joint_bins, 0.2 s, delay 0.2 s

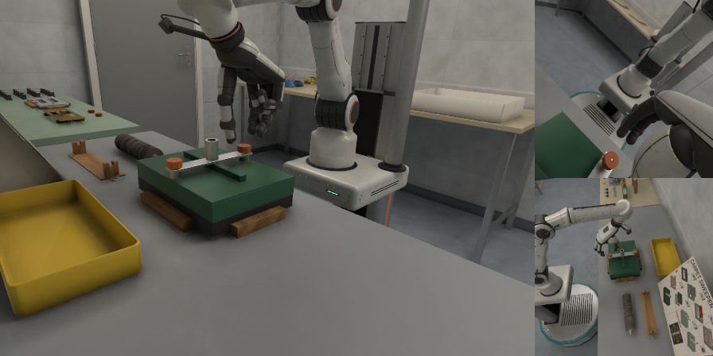R joints -14 26 73 -71 162 109, 522 96 963, 0 1 -100, -98 -21 0, 66, tips 21 23 176, 34 110 178, 9 110 178, -14 57 94, -30 56 85. Torso joints 362. Camera 1016 686 1145, -65 -67 -35, -73 68 4

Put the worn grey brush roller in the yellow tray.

118 118 140 127 100 110 123 128 128 128 128 128 128 128 128 128 128 128 128 128 128 128 128
